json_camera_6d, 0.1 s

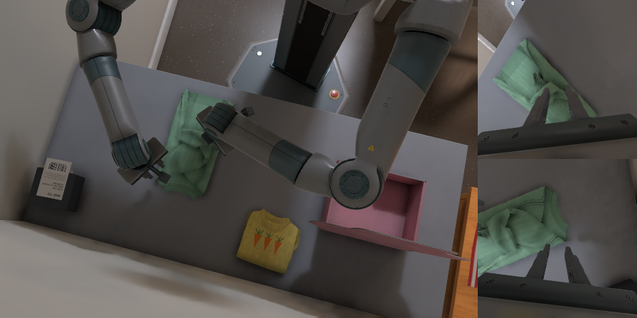R -248 31 1184, 1 18 98, -72 69 -12, 36. L -75 -55 1203, -13 13 98, 60 80 -3, 37. Base. Camera 1245, 0 -18 -98
{"right": {"position": [-0.248, 0.031, 1.184], "rotation": [0.698, 0.703, -0.133, -0.716, 0.688, -0.122], "gripper": 0.036}, "left": {"position": [-0.075, -0.055, 1.203], "rotation": [0.786, -0.590, 0.186, 0.604, 0.796, -0.025], "gripper": 0.037}, "base": [0.000, 0.000, 0.000]}

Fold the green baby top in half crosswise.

{"right": {"position": [-0.253, 0.039, 1.190], "rotation": [0.812, 0.574, -0.103, -0.583, 0.799, -0.147], "gripper": 0.036}, "left": {"position": [-0.085, -0.017, 1.201], "rotation": [0.857, -0.492, 0.153, 0.507, 0.858, -0.078], "gripper": 0.037}, "base": [0.000, 0.000, 0.000]}
